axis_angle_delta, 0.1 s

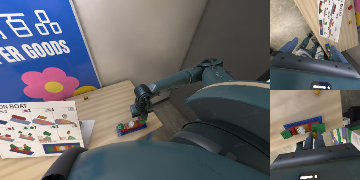R 294 -211 101, 0 -1 -100, -26 -97 1, 15. L 356 268 522, -1 1 -100, 65 -76 -1, 110. Base. Head -33 45. Camera 98 -44 580, 60 -38 -70, -54 -84 0

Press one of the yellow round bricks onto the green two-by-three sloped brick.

right position: -0.1 0.1 0.0; gripper: 0.0
left position: 0.0 0.0 0.0
base: 0.0 0.0 0.0
head: 0.1 0.0
